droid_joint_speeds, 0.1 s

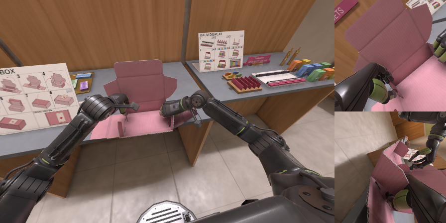R joints 42 40 -43 101 72 -58 -63, 535 -121 870, 53 6 -84, -2 100 6, 0, tips 14 41 123, 20 53 126, 5 52 124, -12 51 121, -28 50 110. L joints 50 26 -47 112 21 -84 43, 549 80 947, 27 -4 -96, -94 18 -27, 24, tips 17 -28 125, 21 -66 125, 3 -67 125, -13 -67 122, -42 -64 109. Torso joints 385. Base. Camera 98 -19 1356, 68 -16 -71, -23 -97 0

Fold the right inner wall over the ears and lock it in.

[0.00, 0.00, 0.00, 0.00, 0.00, 0.00, 0.00, 1.00, 0.000, 0.000, 0.000, 0.000, 0.000, 0.000, 0.000, 0.000, 0.000, 0.000, 0.000, 0.000, 0.000, 0.000, 0.000, 0.06, 0.26, 0.20, 0.05, 0.80, 0.30, -0.65, 0.76, 0.000, 0.000, 0.000, 0.000, 0.000, 0.000, 0.000, 0.000, 0.000, 0.000, 0.000, 0.000, 0.000, 0.000, 0.000, 0.000, 0.000, 0.000, 0.00]
